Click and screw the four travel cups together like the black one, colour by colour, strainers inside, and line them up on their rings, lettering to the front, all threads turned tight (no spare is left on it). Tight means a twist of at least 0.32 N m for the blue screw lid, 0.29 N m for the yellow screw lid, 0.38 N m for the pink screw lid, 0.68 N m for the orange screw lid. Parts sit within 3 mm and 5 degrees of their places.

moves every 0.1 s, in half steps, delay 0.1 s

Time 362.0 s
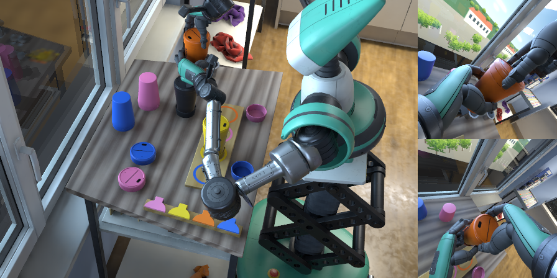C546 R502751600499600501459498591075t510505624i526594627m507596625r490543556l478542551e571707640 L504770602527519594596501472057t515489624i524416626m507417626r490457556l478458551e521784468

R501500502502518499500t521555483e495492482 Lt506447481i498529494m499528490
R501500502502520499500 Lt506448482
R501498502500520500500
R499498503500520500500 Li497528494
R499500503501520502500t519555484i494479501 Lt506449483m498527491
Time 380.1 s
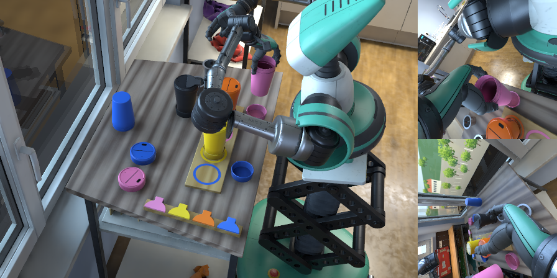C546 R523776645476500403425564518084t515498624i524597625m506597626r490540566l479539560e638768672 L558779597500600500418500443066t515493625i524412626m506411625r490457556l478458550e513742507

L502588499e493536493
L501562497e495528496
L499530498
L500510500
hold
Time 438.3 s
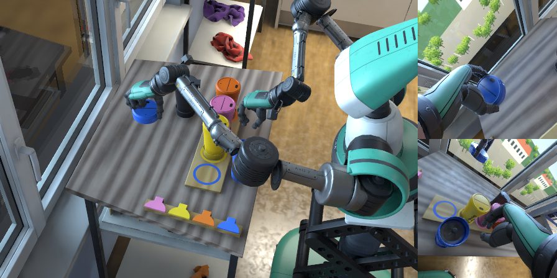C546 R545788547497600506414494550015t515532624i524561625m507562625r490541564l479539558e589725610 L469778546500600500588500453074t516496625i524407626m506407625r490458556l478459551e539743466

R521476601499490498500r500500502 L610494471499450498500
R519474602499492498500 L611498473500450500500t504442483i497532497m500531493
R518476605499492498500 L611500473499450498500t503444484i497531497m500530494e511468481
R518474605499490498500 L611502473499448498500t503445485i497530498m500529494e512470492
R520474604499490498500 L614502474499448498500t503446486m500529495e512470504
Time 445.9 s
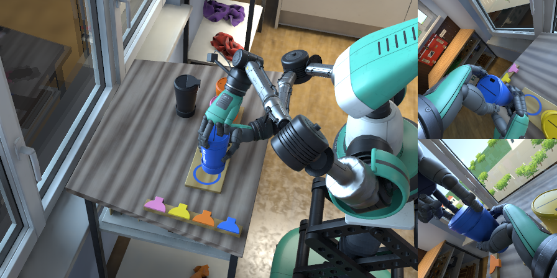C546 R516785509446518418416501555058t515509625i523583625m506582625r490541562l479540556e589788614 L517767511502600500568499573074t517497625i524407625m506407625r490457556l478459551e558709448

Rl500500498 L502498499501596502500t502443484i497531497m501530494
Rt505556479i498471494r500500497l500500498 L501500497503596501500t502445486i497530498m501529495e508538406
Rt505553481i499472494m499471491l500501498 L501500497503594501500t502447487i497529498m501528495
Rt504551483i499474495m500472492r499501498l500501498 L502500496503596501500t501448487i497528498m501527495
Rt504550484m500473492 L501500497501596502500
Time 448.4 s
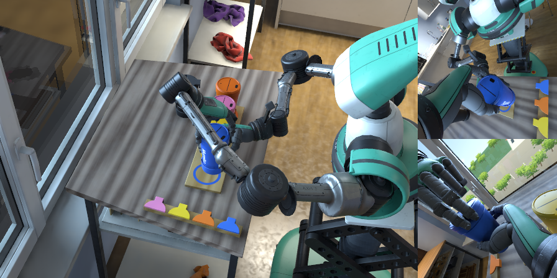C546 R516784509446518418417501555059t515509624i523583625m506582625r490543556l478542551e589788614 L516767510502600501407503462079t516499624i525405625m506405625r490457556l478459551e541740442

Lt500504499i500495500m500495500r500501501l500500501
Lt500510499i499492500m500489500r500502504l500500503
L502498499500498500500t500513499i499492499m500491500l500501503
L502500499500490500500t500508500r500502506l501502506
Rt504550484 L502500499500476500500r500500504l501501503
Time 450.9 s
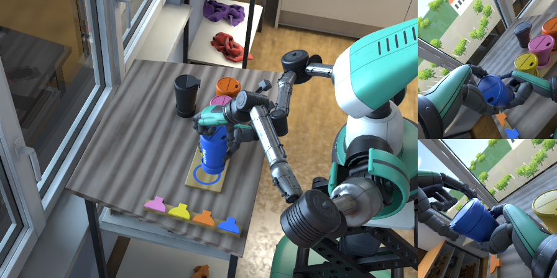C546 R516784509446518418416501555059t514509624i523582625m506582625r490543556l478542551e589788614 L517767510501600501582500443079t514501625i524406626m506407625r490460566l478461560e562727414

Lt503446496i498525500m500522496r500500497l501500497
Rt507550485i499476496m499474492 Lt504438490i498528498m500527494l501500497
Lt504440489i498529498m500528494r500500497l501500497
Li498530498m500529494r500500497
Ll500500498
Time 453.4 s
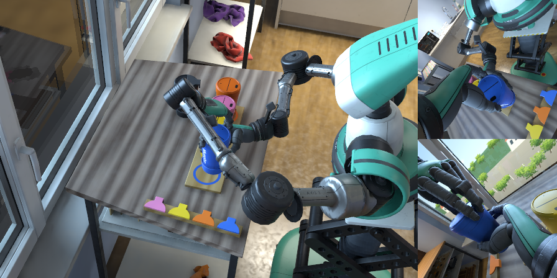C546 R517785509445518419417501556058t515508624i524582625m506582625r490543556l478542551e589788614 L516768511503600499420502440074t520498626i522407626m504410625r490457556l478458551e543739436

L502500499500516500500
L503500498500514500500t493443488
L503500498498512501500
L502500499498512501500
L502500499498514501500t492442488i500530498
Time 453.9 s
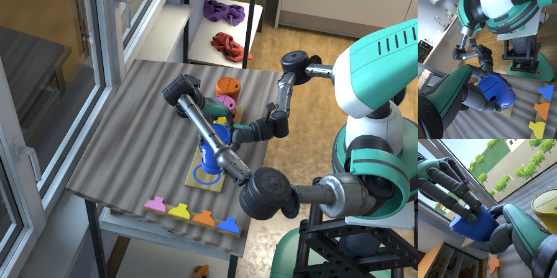C546 R516785509445518419417501556058t516508624i524582625m506581624r490543556l478542551e589789613 L516767511502600499414502448074t519498626i522407626m504410625r490457556l478458551e542739439

R500500500500500500500 L502500499500498500500
Lt491443488
R502498499
hold
hold
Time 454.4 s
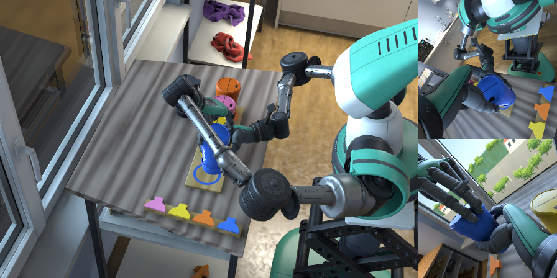C546 R516785509443518420419500558058t517508624i524582625m506581624r490543556l478542551e589789613 L516767511503600499415502447074t515498626i523407626m505409625r490457556l478458551e542740439

hold
hold
Rt502532494i498485498m500485497 L502498499500498500500
R503498501t500506500i500497500m500497500e510508505 L502498499500490500500t494443488m502528494
Rt500499500i500501500m500501500 L502500499500488500500
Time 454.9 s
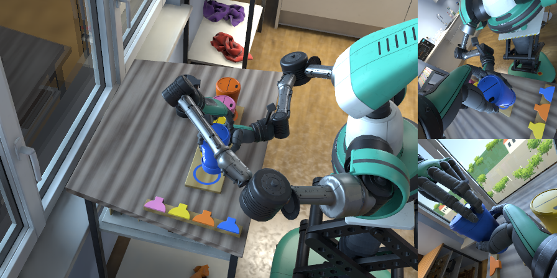C546 R516784509443518420419500558059t517508624i523582625m506581624r490543556l478542551e589789613 L516767511503600499417502444074t513498626i524408626m505409625r490457556l478458551e542740438

Rt500499500i501501500m500501500 L500500500500490500500
Rt499499500i500502500m500502500 L499500498498494501500t502444489m500531493
Rt500498500i500502500m500502500 Lt509445490
Rt499493499i500506500m500507500r500499502l500499502 Lt513445491
R504498502t499491499i500512500m501514500r500499504l500499503 Lt515445491i495529498
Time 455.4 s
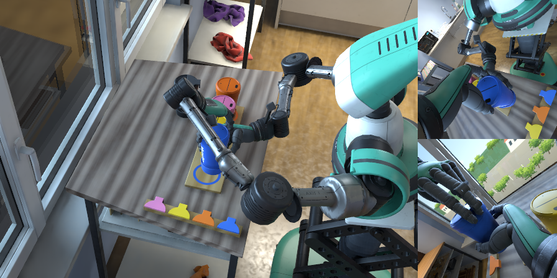C546 R516784509444518419418501557066t517505624i524587625m505585625r490543556l478542551e590790613 L516768511503600499421501438073t502496625i527408626m509407625r490457556l478458551e543740436

R510496512t499489500i500517499m501520500r500497505l501498506e515510509 Lt515445490m497532493
R518494524t499492500i500512499m501513500r500499506l500499504e533520517
R528492539t499496500i500504500m500504500l500500503e550526525 Lt512444489m498531493
R534488545i500498500m500497500r500500504l500500502e559522528
R531490540i500497501e550510529
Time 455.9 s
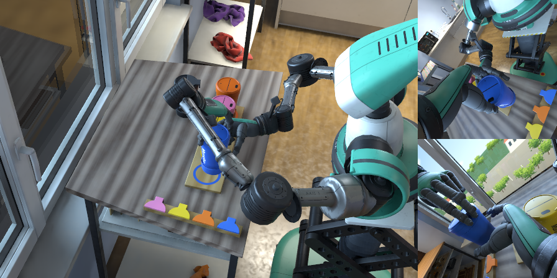C546 R521783516444518419418501557095t515492624i524603625m506603625r490541563l478540557e596793616 L516768511502600499421501439074t513497626i525408626m506408625r490457556l478458551e543740436

R521492529t500501500r500500502e535496525
R511498517l500500501e519496514 L500498500
R503498505r500500501
hold
Rl501499501
hold
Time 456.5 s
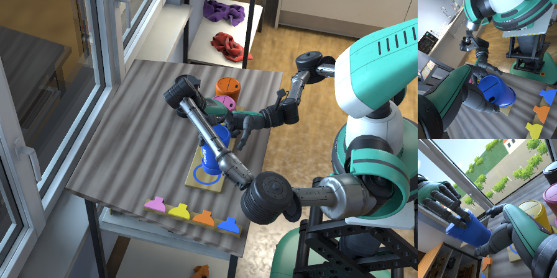C546 R524782521444518419418501557092t515494624i524600626m506601625r490540566l478540559e604794621 L516767511502600499421501439074t516497626i525407626m506408625r490457556l478458551e543740436

R501496502
R500480514504498499500
R500468533511498495500
R500470567521498491500
R502478594528498489500e562412562
R502484609533496488500e581404562
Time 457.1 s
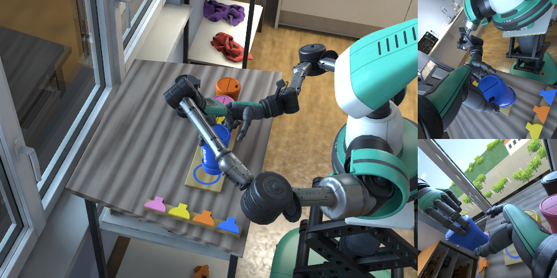C546 R524778528446526420417499556092t515494624i524600626m506600625r490540566l479539559e607786627 L516768511502600499421501439074t516497626i525407626m506408625r490457556l478458551e543740436

R501484612535496487500
R501484612533496485500
R504482609533496485500
R512484609533494485500
R518484608533494485500
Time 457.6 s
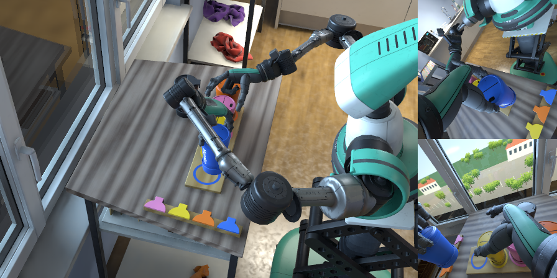C546 R524774558453554431415492552092t515494624i524600626m506600625r490540566l479539559e627766638 L516767511502600499421501439074t516497626i525407626m506408625r490457556l478458551e543740436

R525486605532492484500
R532486604534492483500
R533486602534492483500
R535486601534492483500
R538486599534492483500
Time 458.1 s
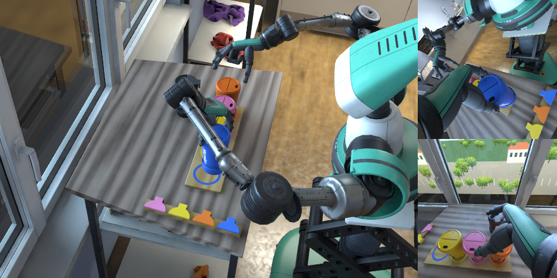C546 R531771589467580451410489542092t515494624i524600626m506600625r490540566l479539559e646757638 L516767511502600499421501439074t516497626i525407626m506408625r490457556l478458551e543740436

R544486598534492483500
R549488594531490482500
R557488592531490482500 Lt503443489i496531498m500529494
R562488588531490482500
R563488586530490480500e529500493
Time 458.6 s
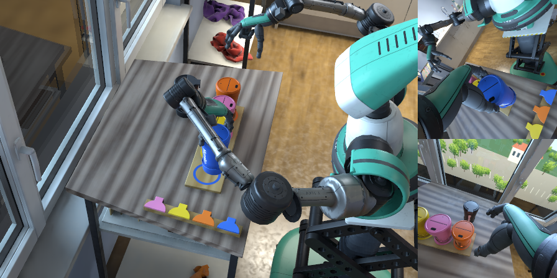C546 R543769613481594472406491533092t515494624i524600626m506600625r490540566l479539559e654754637 L516767511502600499421501439074t516497626i524407626m506408625r490457556l478458551e543740436

R562488584530492480500
R560490581528492481500
R547494565523494485500
R533494543517494489500
R516496521
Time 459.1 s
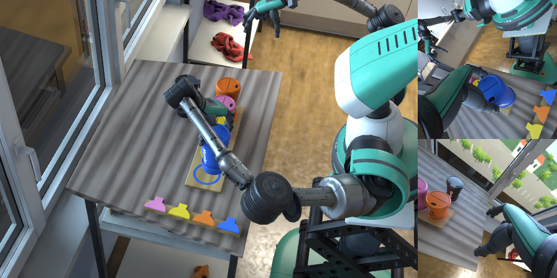C546 R558767635497600496403498525092t515494624i524600626m506600625r490540566l479539559e661753635 L516767511502600499421501439074t515497626i524407626m506408625r490457556l478458551e543740436

hold
hold
hold
hold
L502502499500496500500
L503508498500490500500
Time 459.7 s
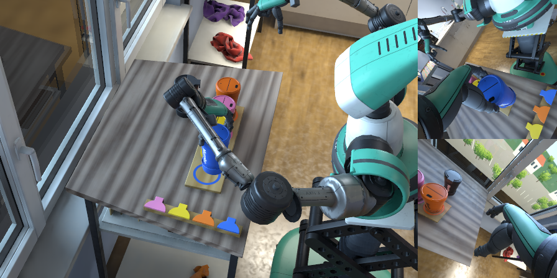C546 R560766638499600500403499523092t515494624i524600626m506600625r490540566l479539559e661753634 L516767511502600499421501438074t515497626i524407626m506408625r490457556l478458551e543740436

L505514497500482500500e505514475
L508520495500474500500e506528465
L508524495500466500500e507538460
L508528495500458500500e513542451
L508528497501452502500e518540448
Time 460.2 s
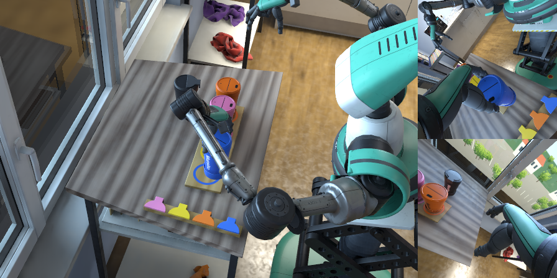C546 R560766638499600499403499523092t515494624i524600626m506600625r490540566l479539559e661753634 L518773510502600499437501422074t515497626i524407626m506408625r490457556l478458551e544745430

L509526499501446502500e523536447
L508526502500440500500e523536451
L505524504500436500500e522532460
L503522508500436500500e520526465
L501516509500438500500e517520475
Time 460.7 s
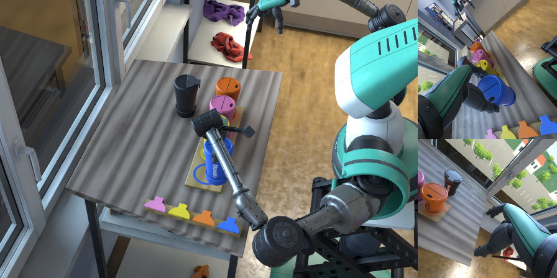C546 R560766638499600499403499523092t515494624i524600626m506600625r490540566l479539559e661753634 L519780511501600500485500401074t515497626i524407626m506408625r490457556l478458551e549755417

L502514511500440500500t502444489i498531498e512514482
L502512513500440500500e508510487
L498512516500440500500e502508496
L495506518500442500500e497506502
L496504519500444500500e488506515
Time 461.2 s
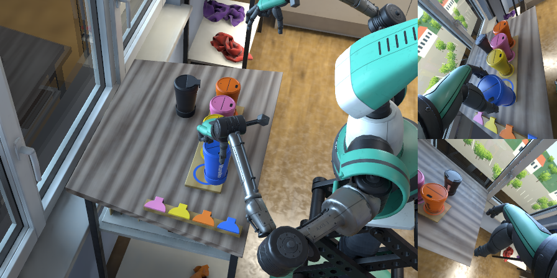C546 R560766638499600499403499523092t515494624i524600626m506600625r490540566l479539559e661753634 L519784514501600501538500408074t513497626i525407626m507408625r490457556l478458551e552758413

L496504519500446500500
L494500523500446500500
L492496524500446500500t506444489
L492492524500448500500e473498546
L492488524500450500500e473498554
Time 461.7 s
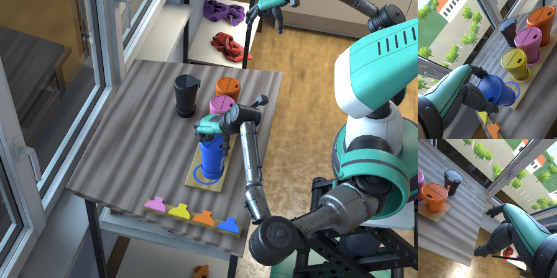C546 R560766638499600500403499523092t515494624i524600626m506600625r490540566l479539559e661753634 L517785520501600501577500437074t514497626i525407626m507408625r490457556l478458551e547758420

L492486524500454500500e474494555
L492484524498458501500e477488556
L494484520498464501500e481490551
L498482518500472500500
L499488513500480500500
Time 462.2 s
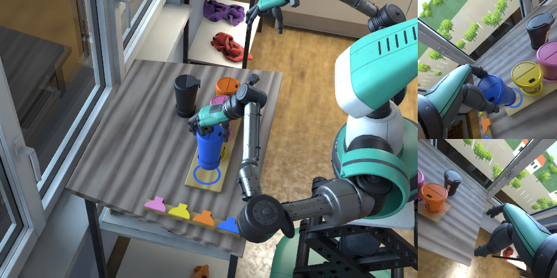C546 R560766638499600500403499523092t515494624i524600626m506600625r490540566l479539559e661753634 L515781526500600501596500472074t515497626i525407626m507408625r490457556l478458551e540756436

L497492507500488500500
hold
hold
L502498499
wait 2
L500520500498502501500
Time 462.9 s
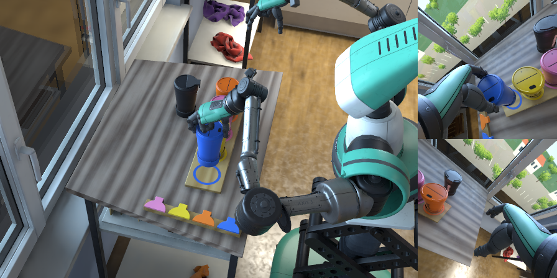C546 R560766638499600499403499523092t515494624i524600626m506600625r490540566l479539559e661753634 L515780527500600501597500477074t515497626i525407626m507408625r490457556l478458551e540755438

L502544499t506444489i496531498m499529494
L502564499498502501500
L501568497
L502554499
R501500497t500505501i500498500m500497501 L502532499
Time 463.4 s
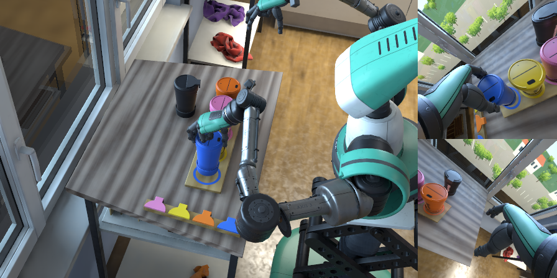C546 R560766638499600499403499523092t515494624i524600626m506600625r490540566l479539559e662753634 L515792527499600500597501476074t517497626i523407626m505409625r490457556l478458551e540761436

R491502479500494500500t500511501i500492500m500491501 L500514500
R481506455500486500500t500514500i500489500m500488500 L500506500t501456495i498524499m501522496
R466512426500478500500i500490500m500489500 Lt500485501i499508501m500508500
R456516407500474500500t500504500i500499500m500498499 L500500500t500501500i500499500m500499500
R452516397498472501500t501524498i499487500m500488499r500500498l500500498 Lt500501500i500499500m500499500
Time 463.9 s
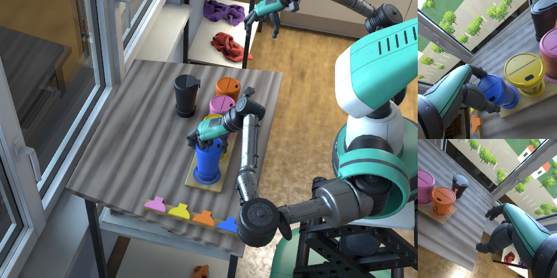C546 R556768629499600500401499515068t515507624i524590626m506589625r490540566l479539559e658754636 L515797527499600500597501476075t517498626i523407626m505408625r490457556l478458551e540763436

R451516396498470501500t500501500i500497500m500497500r499500500l500500501 Lt500501500i500498500m500498500
R452516397498470501500m500498500l500500501 Lt500501500i500498500m500498500
R452516397498470501500t499490500i501501499m500501500r500500501l500500501 L499500498t500502500i500497501m500497500
R452516397498470501500t500494500i500501500m500502500 Lm500497500
R451516396498470501500t500498500e415514501 L500496500m500498500
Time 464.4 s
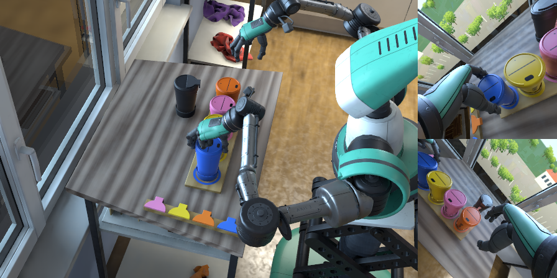C546 R544772602499600499401499488059t515510624i524585626m506584625r490540566l479539560e640757639 L515797527499600500597501476083t518502626i523402626m505405625r490457556l478458551e540763436

R452516397499470503500e412510493 L502478499
R452514397499470503500e411514488 L501458494t499501500i500499500m500498500r500501501l500501501
R452516397497470502500e408512479 L497448473t498503499i500498499m501494500r500501502l500500503
R452516397497470502500 L491450446t498503499i500497499m501495500r500502506l500501504
R452516397499470503500 L485458419t498504499r500501504l501502506
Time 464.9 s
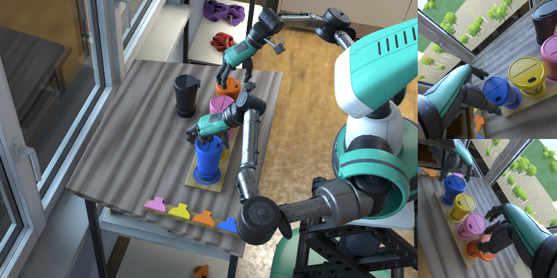C546 R532777575499600497408498461061t515509624i524585626m506585625r490540566l479539559e615761636 L514790525499600500597501476088t517504626i523401626m505401626r490458557l478459552e541760434

R453516395499470503500 L484470403r501503504e540488414
R451516396499470503500 L483476397r501502503l501500502
R452514397498470501500 L483476397r500501503l501500502
R453516399498470501500e422504439 L483474397t500501500r500500502
R452516397499470503500e429502434 L484474398
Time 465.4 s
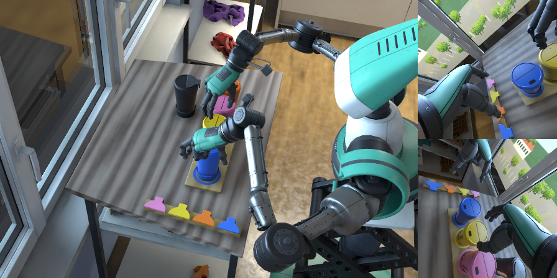C546 R520781547499600496422497438061t515509624i524585626m506585625r490540566l479539559e591764624 L510782500499600500597501476093t515508624i523401626m506398626r490461563l479460558e552758414

R452516397498470504500e431504428 L484476398r500499501l500501501
R452516397498472504500e435506423 L484480403r500499501
R452516397499472503500e440504415 L486482423
R452520400499470503500e446502409 L489486447r500499501
R455532405498472504500 L497492473
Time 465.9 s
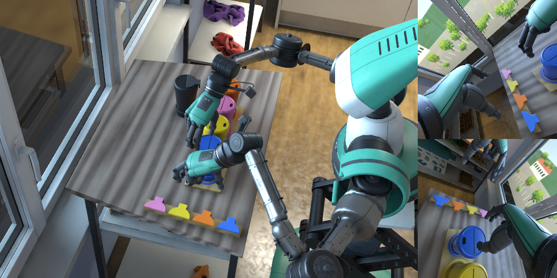C546 R508785520499600496441496419061t515509624i524585626m506585625r490540566l479539559e573765603 L507776476499600500597501476094t515509624i523401626m506398626r490460565l479461560e568757398

R457548411498474504500
R464570426498478501500
R470588439498482501500
R474598450499486503500 L500500500
R479596456499488503500e494528447
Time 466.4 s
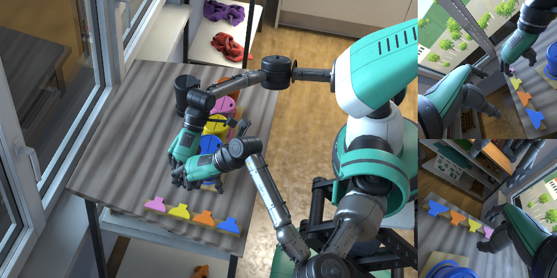C546 R498803496499600495462495408061t515509624i524585626m506585625r490540566l479539559e565772577 L506775472499600500597500476094t515509624i523401626m506398626r490460566l479461560e570756397

R483580466498490501500e497510459
R486556478498494501500e498502471
R492528491499496503500e500500486
hold
hold
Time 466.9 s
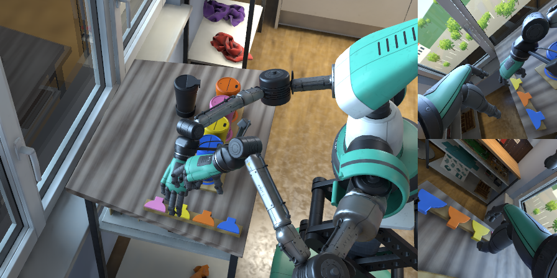C546 R494818489499600494469494405061t515509624i524585626m506585625r490540566l479539559e564773570 L506775472499600500597500476094t515509624i523401626m506398626r490460566l479461560e570757397

R501500502
R500502500
R502512499e499500503
R503524498497500499500e499498503
R502526499e501500502
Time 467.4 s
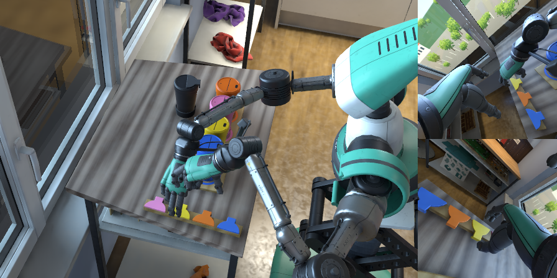C546 R494819489498600495469494405061t515509624i524585626m506585625r490540566l479539559e564773570 L506775472499600500597500476094t515509624i523401626m506398626r490460566l479461560e570757397

R501522502t500503500i500499500m500497500
R503522501t500509500i500493500m500492500
R500518500t500512500i500490500m500488500
Rt500511500i500489500m500489500
R500502500t500502500i500499500m500499500
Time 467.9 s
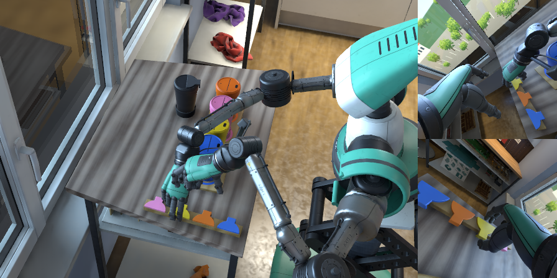C546 R495825489498600493469493405048t515516624i524579626m506578625r490540566l479539559e565775570 L506775472499600499597500476094t515509624i523401626m506398626r490460566l479461560e570756397

Rt500506499i500499499m500498499r500500499l500500499
Rt501512498i500497499m500495498r500500497l501500497
Rt501513498i499494499m500493498
Rt501514498i499492499m500491498r500500497
R500496500r500500497l501500497
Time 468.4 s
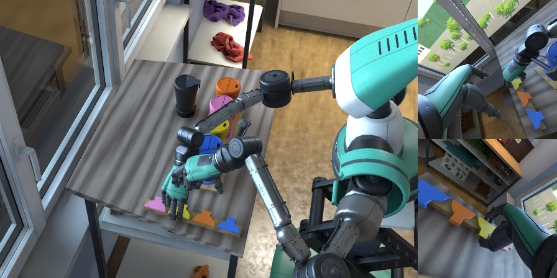C546 R495826489498600493469493405042t515520624i524577625m507576625r490540564l479539557e565775570 L506775472499600500597500476094t515509624i523401626m506398626r490460566l479461560e570756397

R500478500
R502456503500504500500t500514497r500500497e495472515
R512434518502514499500r500500497l500500498
R521422536502526499500
R527414549500536500500
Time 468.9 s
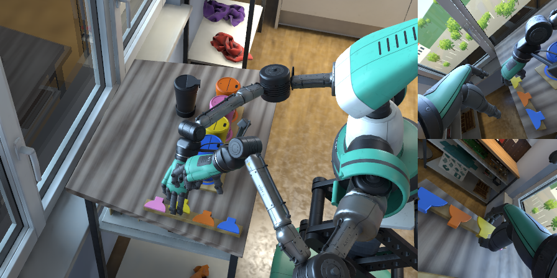C546 R495818490498600494465494407041t515519624i523575625m507575625r491540560l479539554e564770574 L506775472499600500597500476094t515509624i523401626m506398626r490460566l479461560e571756396

R530410554500540500500r499501498l500501499
R532410556502542499500e522432574
R534412556501544497500e526432566
R538422566501550497500i500494499r500501499l500501499e536436567
R543436577501556497500
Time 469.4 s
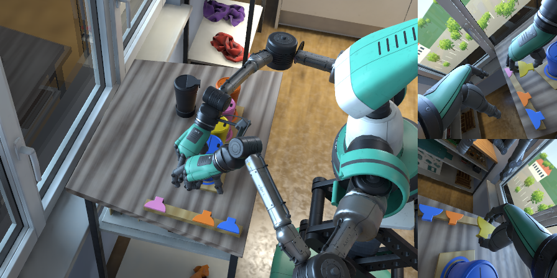C546 R503795505496600495435494425041t515519624i523575625m507575625r490540557l479540552e569755595 L506775472500600500597500476094t515509624i523401626m506398626r490460566l479461560e570757397

R550460587502564499500
R553482592502568499500r500501499l500501499
R552494595500572500500
R551498596500572500500e548476548
R552500595502570499500r500502499
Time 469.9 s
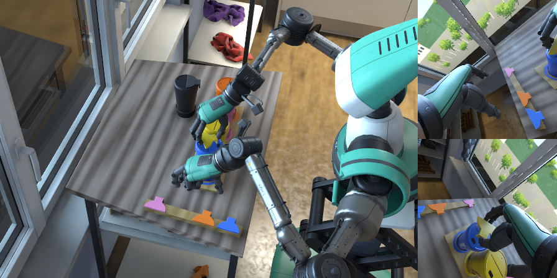C546 R515786527494600497404493472041t515519624i524575625m507575625r490542556l478542551e581745612 L506775472499600500597500476094t515509624i523401626m506398626r490460566l479461560e571756396

R548500588502566499500
R536504567502550499500
R523510542502534499500
R511510521
R504506507502506496500
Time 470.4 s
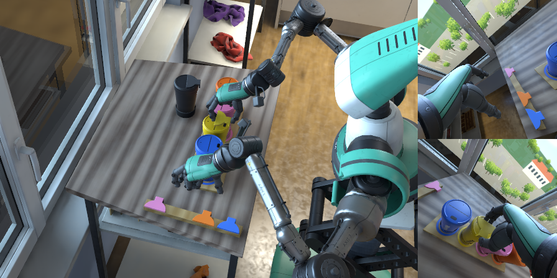C546 R525786547492600500403493521041t515519624i524575625m507575625r490543555l478542551e590742620 L506775472499600500597501476094t515509624i523401626m506398626r490460566l479461560e570757397

hold
hold
R500508500 L507512503498488501500t500497500m500502500
R500516500 L515526505498474501500t500491500i501503499m500508500
R501520502 L526546507498456501500t500488500i501507499m500511500
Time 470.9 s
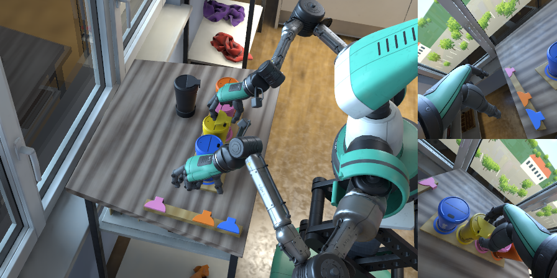C546 R525788548494600501403494524041t515519624i524575625m507575625r490543555l478542551e589742620 L507776472499600499598501479093t515508624i523401626m506398625r490460566l479461560e570757397

R501516502498500501500t501511498i500496499m499494499e503500501 L534558509498442501500t500488500m500512500
R500510500t500504500i500498500m500498500e503496501 L541568512498432501500t500495500i500509499m500510500
R500504500t500499500i500501500m500501500 L543570510498428501500t499495500i500504500m500505500
Rt500499500i500501500 L538568511497434502500i500505500m500503500
Rt500498500i500502500m500502500 L531558511498442501500t500494500i500502500m500502499e455510544
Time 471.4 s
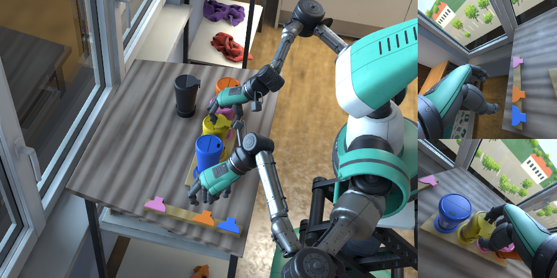C546 R526792548494600501403494524043t515518624i524576625m507576625r490543555l478542551e590743620 L516791474499600498595502530067t515495624i524412625m506414626r490460566l479461560e563760402

Rt500498500i500503500m500502500 L533556510498444501500t501500500i500501500m500501500e459472543
Rt500494500i500506500m500506500r500499501l500499501 L535558510498440501500t500495500i500503500m500503500e458440546
R503498501t500494500m500506500r500499502 L537560509498436501500t500501500i500502500m500499500e458434556
R509488499498500494500r500498506l501498505 L536564508499434503500e459456562
R518476495497500488500r500499504l501499504 L535562506498436504500m500499500e463476564
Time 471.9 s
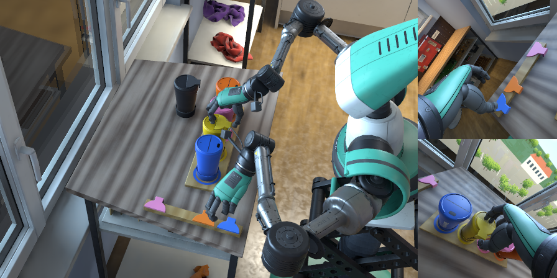C546 R526791548494600501403494524054t515513624i524582625m507581625r490543556l478541551e590743620 L525807477499600496566504575059t515490624i524415625m506416625r490460566l479461560e552753414

R528482491r500498507l501499506 L528550506498448501500e472488552
R534494490499500496500 L519532504498464501500e482488535
R526506493r500499505l500499504 L513520501500482500500e491494520
R511500495l500500502 Le499494506
Rl500500501
